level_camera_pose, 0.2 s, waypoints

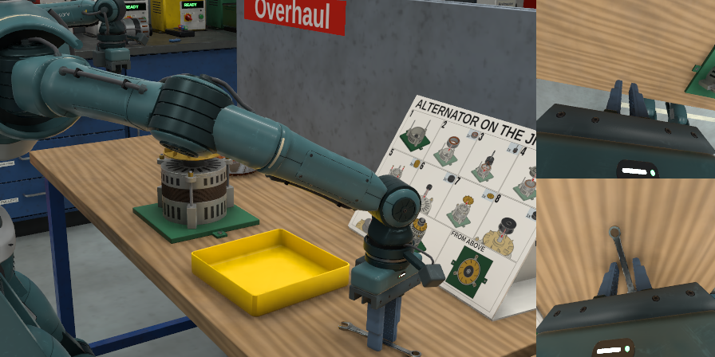R 169 535 903, 0 100 0, -69 0 -72, 26. L -368 349 1693, 0 100 0, 52 0 -86, 14. Base. Camera 547, 0 31 95, 100 -1 0
R542634476500600500431500428026 L408587673500600500552500414014 B500500500

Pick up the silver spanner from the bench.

R542634476499600500431500428000 L408587673500600499551500414014
